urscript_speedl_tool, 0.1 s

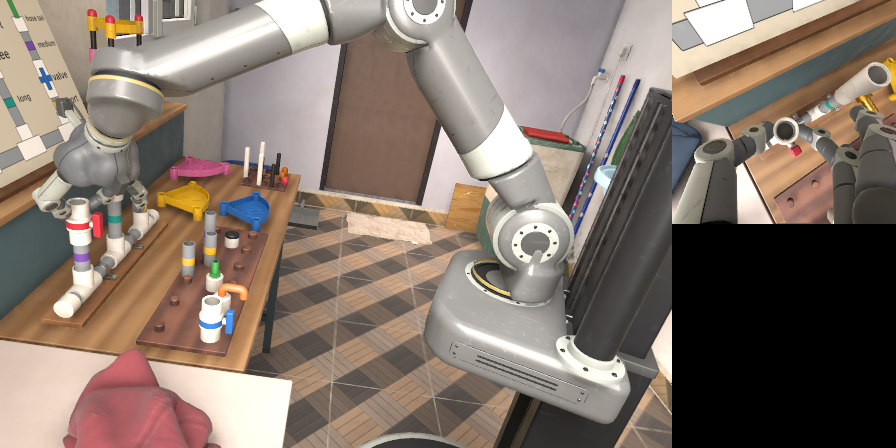R -371 363 722, -45 82 35, 57 -4 82, 25, tips 0 -23 175, 30 95 176, 0 25 177, -30 95 176. Base. Camera 544, 7 42 91, 99 -15 0

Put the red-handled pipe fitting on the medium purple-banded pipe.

speedl(in_tool([-0.016, -0.001, 0.018, 0.00, 0.00, 0.00]), a=5)
rq_move(237)
set_thumb([0.000, 0.000, 0.000])
set_index([0.000, 0.000, 0.000])
set_middle([0.000, 0.000, 0.000])
set_ring([0.000, 0.000, 0.000])
set_base([0.000, 0.000, 0.00])
